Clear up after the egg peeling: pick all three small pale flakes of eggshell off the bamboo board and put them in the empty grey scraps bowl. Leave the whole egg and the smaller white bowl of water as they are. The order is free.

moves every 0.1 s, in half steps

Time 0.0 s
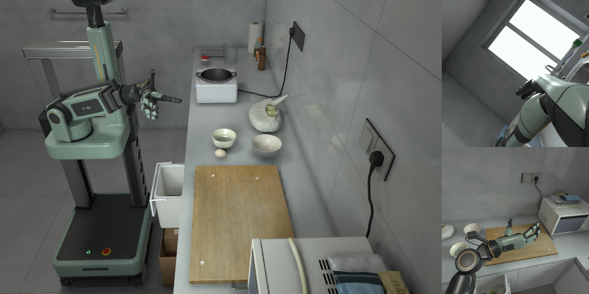C536 R456637498584494446446483418096t515488623i521606624m504606625r487607622e406657554

R498498498
Rm500498500
Ri498500500m500481499r500489501
Ri496500500m500456485r500458494
Ri495500500m502446462r502437467
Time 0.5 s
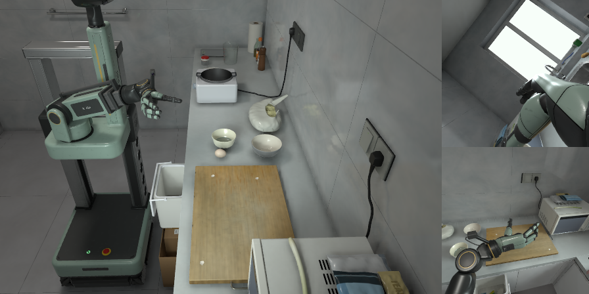C536 R456637498584494446446483418091t515488623i519605624m504582622r487588622e406657554

Rm502461457r503451448
Ri498500500m502484471r502480459
Rr501497481
Rm500499494r500499493
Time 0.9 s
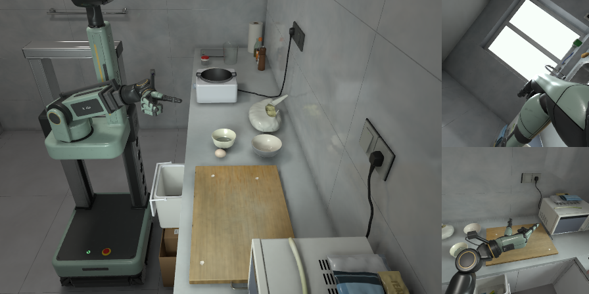C536 R456637498584494446446483418072t515488623i515605624m506544579r490540571e406657554

Ri500499500m500500495r500500495
R501512488504500501500t500503501i500496501
R505530475507500504500t500507501i500494501
R512558451516500510500t500510501i500492501
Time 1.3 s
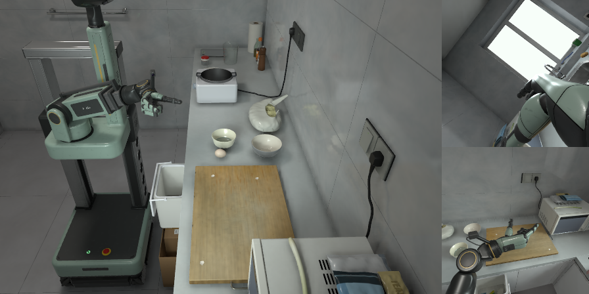C536 R456638497584495446446484418067t515491624i515601625m506544574r490540567e406657553

R520582433525502518500t500511500i500490500
R526598417532502523500t500509499i500490496
R529606412537504528500t500509494i500490491
R529606410538506533500t500510488i500491487
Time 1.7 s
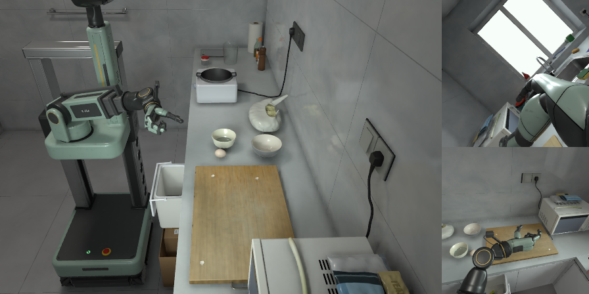C536 R460653486583511446446490416045t515505623i516586621m506544574r490540567e410661545

R529604412538508535500t500511484i500491487
R531604412537512536500t501509488i501491492
R531606410535514538500t501509494i501491497
R533606411533514538500t501509498i501490499
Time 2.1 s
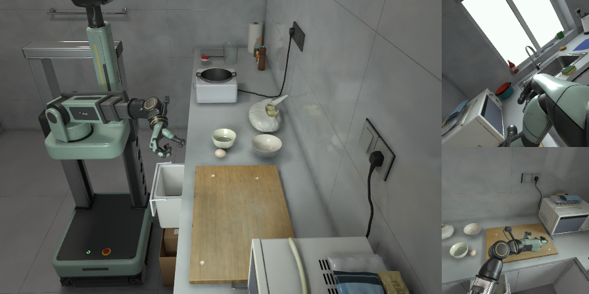C536 R465670472576536446443496418026t516518607i516574608m506544574r490540567e419662534

R531606410531516537500t501510499i501494499
R530602416533516538500i501495500
R529596420533518538500t500501499i501495498m500500499r500500498
R529596420535518536500t499494500i500499500m501500500r500500499
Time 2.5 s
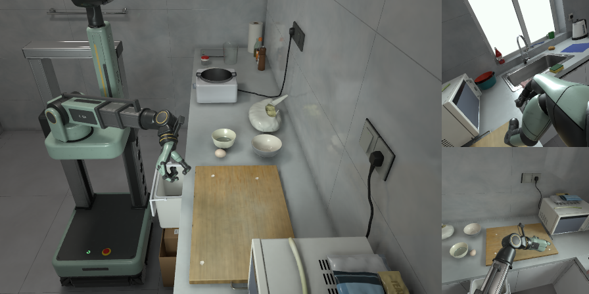C536 R470688459562559448437498422013t517527606i518566607m506544574r490540566e432665520

R530602416536518534500t500497500i500500501m500500501
R531608412536518532500t500502501m500500501r500500501
R533614413534518532500
R530610416533516529500t500502500i500497499
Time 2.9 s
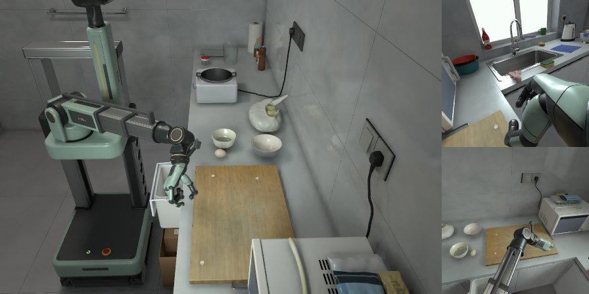C536 R474705447545578456430500429014t517526607i518566608m506544575r490540566e447671504

R528602426528514524500t501508497i501491496m500500497r500501498
R521584439523510517500t501502500i500500499m500500499r500501500
R514564454516508512500m500500501
R508542471i499505502r500500501
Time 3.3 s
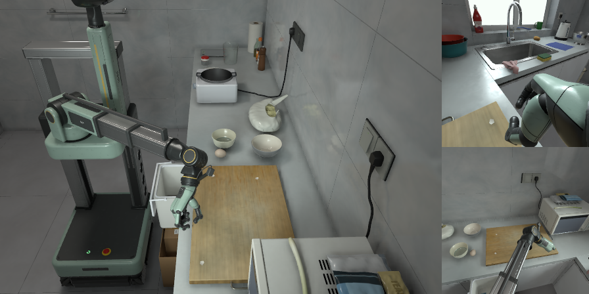C536 R478720436533588465425501433010t518529606i518564607m506544574r490541566e458678489

Rm500500501
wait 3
Rt499500500
hold
R496498497
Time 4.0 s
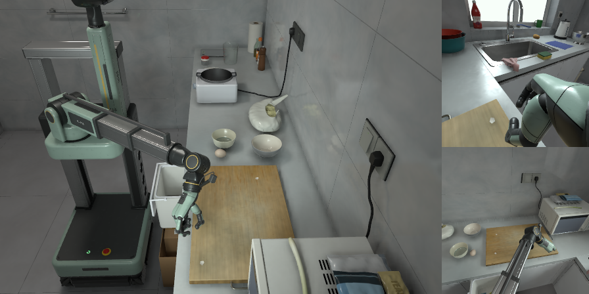C536 R478723435531589466425501434012t517528607i517566608m506544575r490541566e460680487

R496496497
hold
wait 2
R498500498502500500500
R502512490505500505500
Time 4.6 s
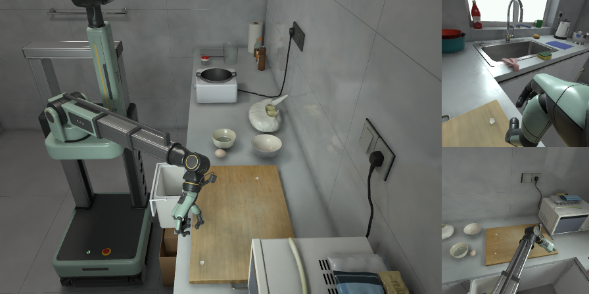C536 R478723435531589466425501434012t517528607i517566608m506544575r490541566e460680487

R506526479510502510500
R513538468519502518500
R516546461526502524500
R517550459529502529500
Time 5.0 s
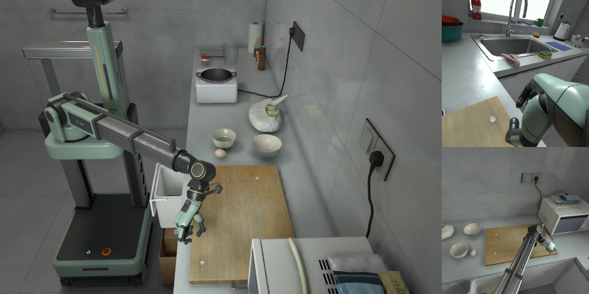C536 R480729430522594475424500435012t517528607i517566608m506544575r490541566e465682480

R516550461530500531500
R516550463527500528500
R513546466524500523500
R510540473519502516500
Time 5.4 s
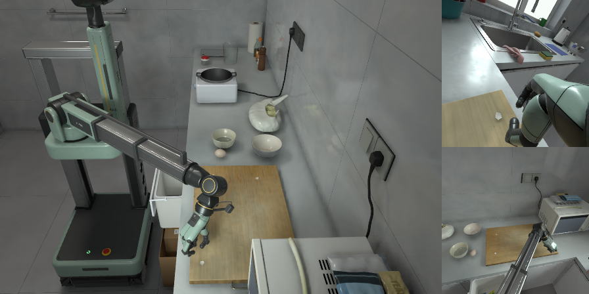C536 R482737425508599488424498435012t517528607i517566608m506544575r490541566e475687468

R506532483512502511500
R502518490
hold
hold
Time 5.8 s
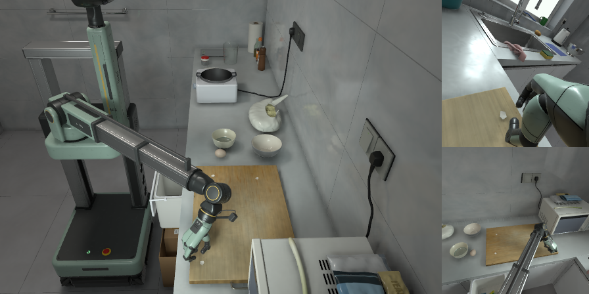C536 R482741424504600492424498436012t517528607i517566608m506544575r490541566e479690464

hold
R503502496
R506508491
R507512487500498500500
R507516485
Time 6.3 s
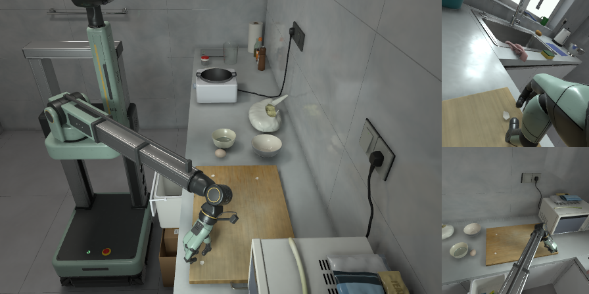C536 R483742423505600492424498435012t517528607i517566608m506544575r490541566e479691463

R507518487
R506520489
R504520493
R501516494
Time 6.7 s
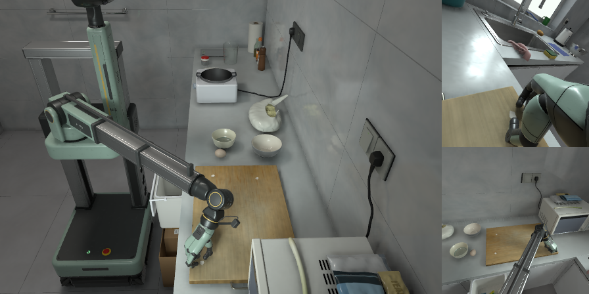C536 R484745421504600492424498435012t517528607i517566608m506544575r490541566e481694461

R501512496
R500506498
hold
R498502500t501499500
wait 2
Rt501503500i501496500
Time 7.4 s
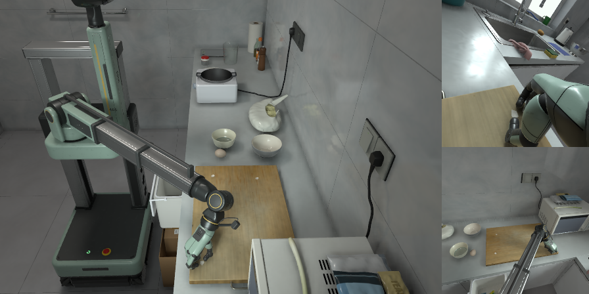C536 R484746421505600492424498435012t517528606i517566608m506544575r490541566e481695461

Rt501504500i501495500
R500502498
Rt500503500i500495500
Rt500502501
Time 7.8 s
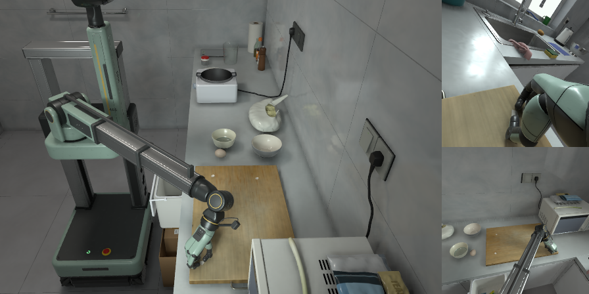C536 R485746421505600492424498435005t518532606i518560608m506544575r490541566e481695461

Rt500502501i500495501
Rt500503501i501495501
Rt500499500i500499500
Rt500500499i500499499m500500498r500500499
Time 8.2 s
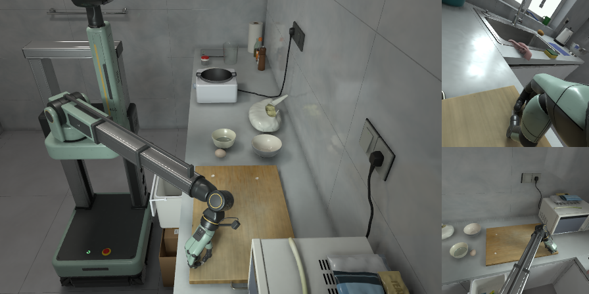C536 R485746421505600492424498435002t518533607i519557609m506543574r490541566e481695461

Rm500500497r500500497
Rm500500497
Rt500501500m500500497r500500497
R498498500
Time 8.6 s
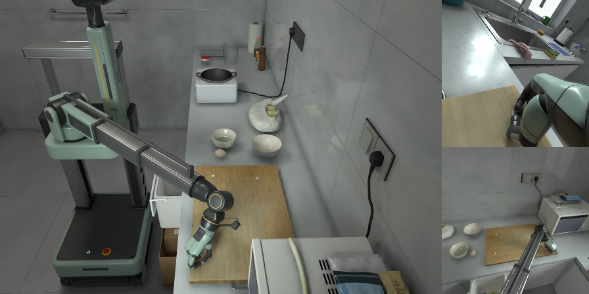C536 R485746421504600492424498435002t518533606i518557608m507544570r490541562e481695461

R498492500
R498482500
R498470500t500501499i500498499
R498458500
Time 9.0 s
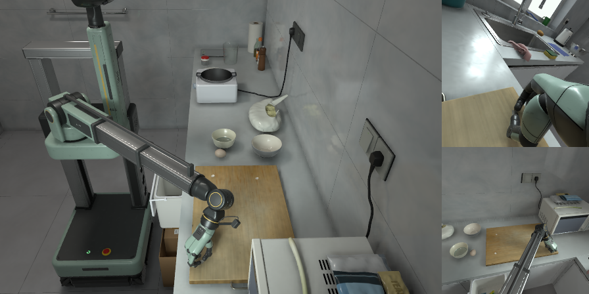C536 R485744421505600492424498435001t518534606i519557608m507544570r490541562e481694461

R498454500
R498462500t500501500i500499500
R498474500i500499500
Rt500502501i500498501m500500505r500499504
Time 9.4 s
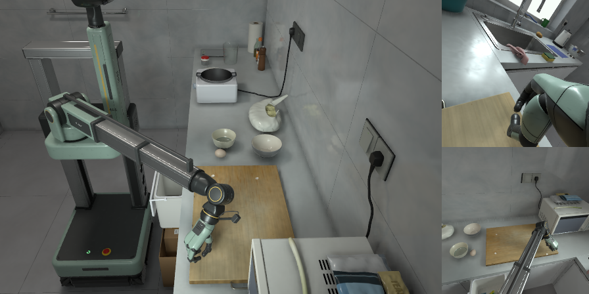C536 R485738421504600492424498435000t518535605i519555607m507543570r490541562e481689461

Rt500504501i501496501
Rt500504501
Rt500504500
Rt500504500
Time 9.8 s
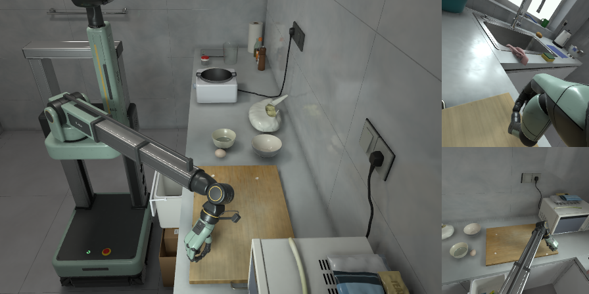C536 R485738421504600492424498435000t518539607i520552608m507543575r490540566e481688461

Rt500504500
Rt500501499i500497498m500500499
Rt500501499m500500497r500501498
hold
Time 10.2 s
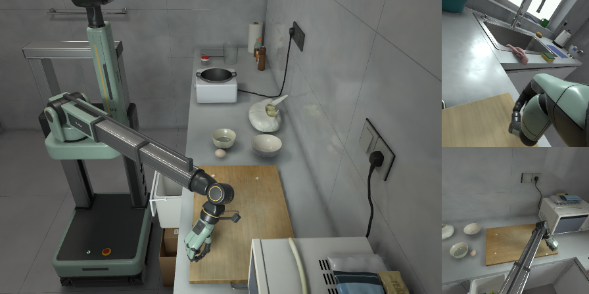C536 R485738421504600492424498435000t517540607i519551608m507544573r490540565e481688461

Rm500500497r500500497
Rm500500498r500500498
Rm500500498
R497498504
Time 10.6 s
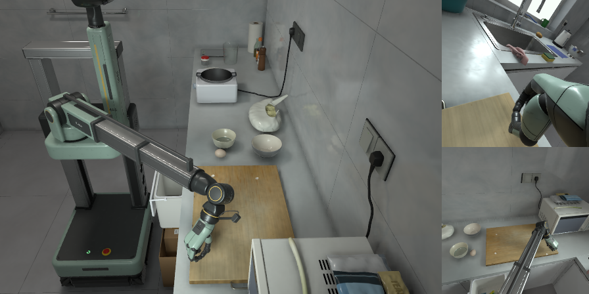C536 R485738421504600492424498435000t517540607i519551608m507544570r490541562e481688461

R490500520t500498500i499502500m500500501r500500501
R480504537t500492500i499510500m500500502r500500503
R472508555t500489500i498514500r500500504
R469510561m499500502
